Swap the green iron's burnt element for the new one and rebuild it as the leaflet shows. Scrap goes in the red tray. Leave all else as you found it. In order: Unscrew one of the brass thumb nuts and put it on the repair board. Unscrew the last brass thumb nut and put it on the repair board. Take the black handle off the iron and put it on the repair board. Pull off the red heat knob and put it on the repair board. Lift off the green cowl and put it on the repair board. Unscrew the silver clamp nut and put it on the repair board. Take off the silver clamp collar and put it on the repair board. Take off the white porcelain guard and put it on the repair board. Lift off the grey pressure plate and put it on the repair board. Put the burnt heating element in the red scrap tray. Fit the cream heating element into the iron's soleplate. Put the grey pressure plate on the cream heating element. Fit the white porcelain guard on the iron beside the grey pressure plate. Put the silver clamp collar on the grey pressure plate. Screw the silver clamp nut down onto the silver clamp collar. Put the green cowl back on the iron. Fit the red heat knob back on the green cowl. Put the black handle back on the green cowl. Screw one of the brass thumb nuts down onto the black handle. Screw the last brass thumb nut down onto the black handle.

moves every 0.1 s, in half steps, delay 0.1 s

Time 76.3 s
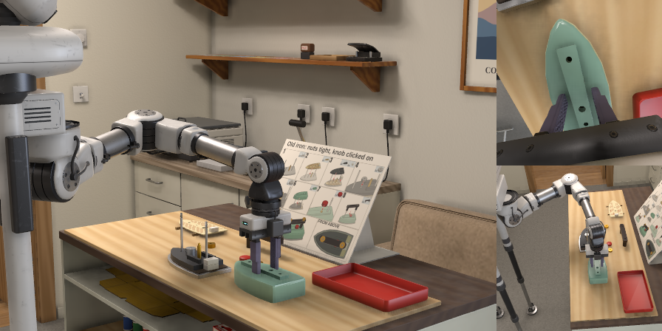C510 R511634666500600500579500561041e438560715

hold
R500476500
R496452502500502500497
R481432518502514501500
R463424538503528502500
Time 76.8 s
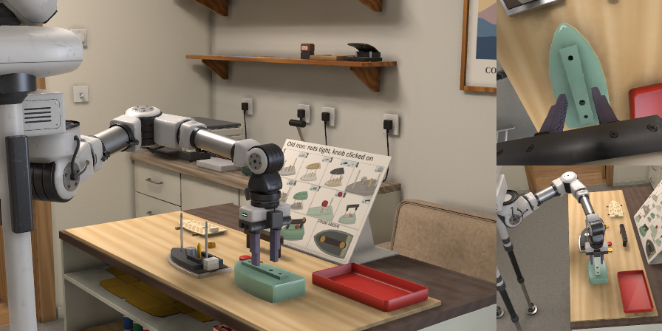C510 R510627666500600500580500559040e437558715

R447428554503536502500
R436438561503540502500
R430448566503540502500
R426456571503540502496
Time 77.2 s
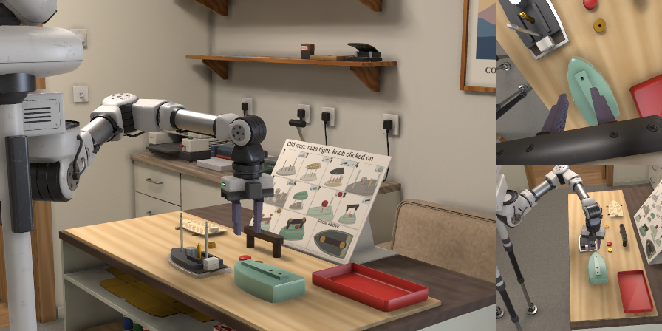C510 R498613677499600503593500537038e423551719

R425466573503538502500
R424476574504538501500
R423490576504538501500
R421504575504540501500
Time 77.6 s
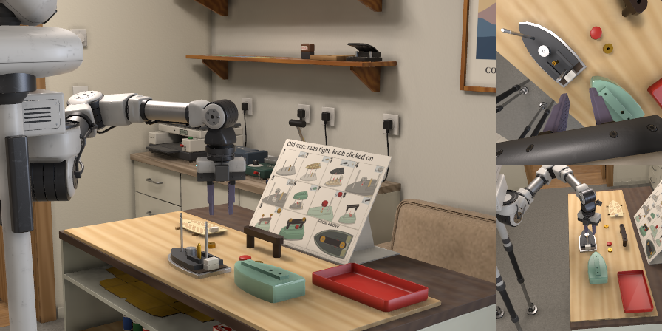C510 R483607692500600506600499509034e402550721

R427528569504540501500
R436550563504538501500
R452566547504534501500
R467572531504530501500
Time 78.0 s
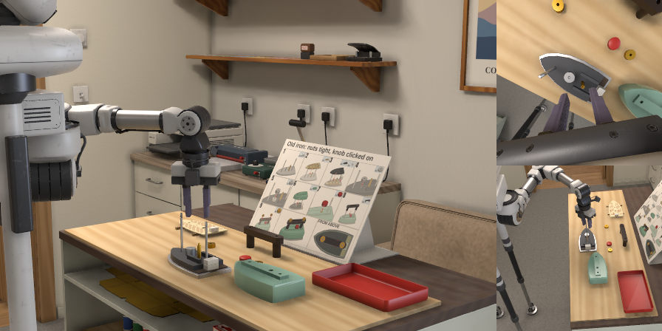C510 R468614706502600508598500482034e381557721

R483566515503526499500
R493554507502520501500
R498540503502514501500
R499528502501510498500
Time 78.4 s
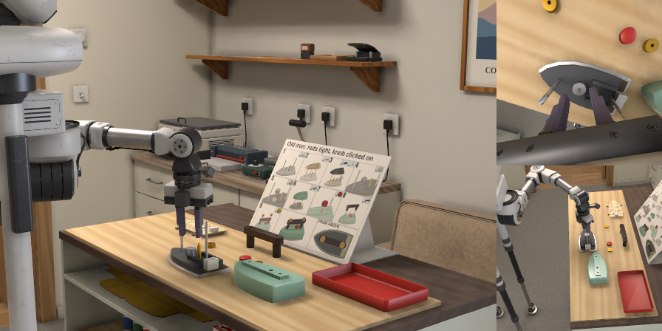C510 R465626709503600509594500465034e375564720

R500514500
hold
hold
R500516500
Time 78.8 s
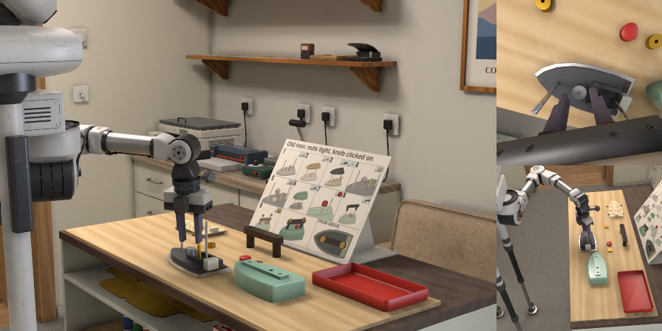C510 R465629709504599510592500462034e374566720

R500528500
R500528500
R500518500
R498510499
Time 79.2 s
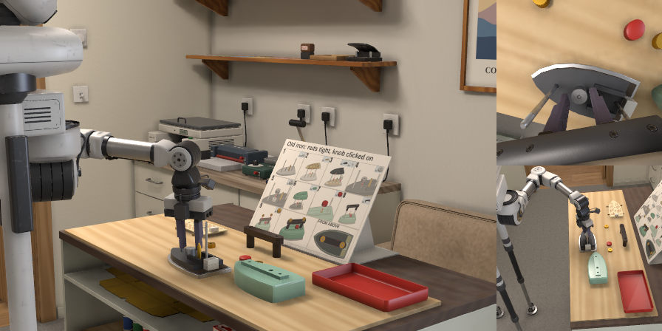C510 R465634709504599510592500462034e374568721

hold
R500500500
R502500501502500501483
hold
R500500500
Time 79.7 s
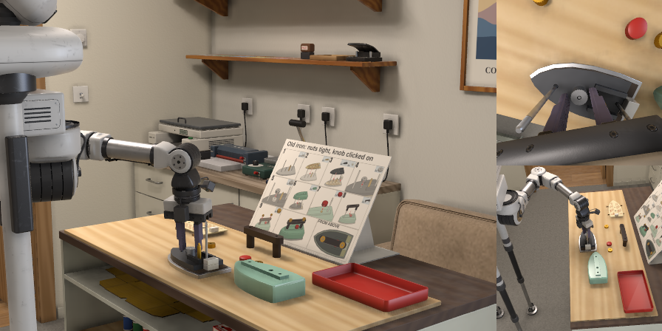C510 R464635709504599510593500462034e375569721

hold
hold
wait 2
R500500500498500499492
hold
